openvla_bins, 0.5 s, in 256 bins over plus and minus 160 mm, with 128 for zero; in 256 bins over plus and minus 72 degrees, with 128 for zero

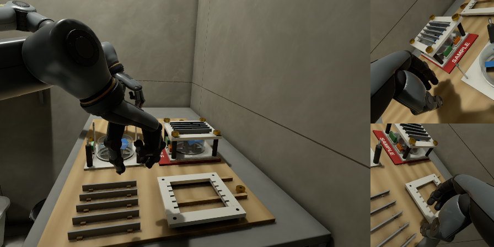R -98 74 413, -7 95 30, 75 -15 64, 38, tips 17 20 124, 26 74 125, 6 74 124, -13 40 66. L -213 -61 828, -6 95 30, -99 -9 9, 22, tips 17 -27 124, 25 -66 125, 6 -66 125, -13 -40 66. Base. Camera 1171, 7 -95 -31

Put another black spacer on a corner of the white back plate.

128 128 128 128 128 128 100 128 128 128 128 128 128 128 128 128 128 128 128 96 104 212 129 121 126 60 128 128 128 128 128 128 128 128 128 128 128 128 128 128 128
